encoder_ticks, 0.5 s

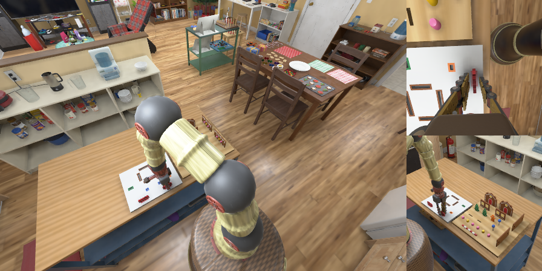R joints -15 20 40 105 2 15 107, 460 117 907, 0 1 -100, -100 6 0, 26. Torso joints 361. Base. Camera 40 149 1846, 50 -37 -78, -58 -81 0
1879,2281,2504,3237,2069,2215,3262,26,361,0,0,2048

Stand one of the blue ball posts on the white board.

1890,2238,2486,3262,2065,2251,3255,36,361,0,0,2048
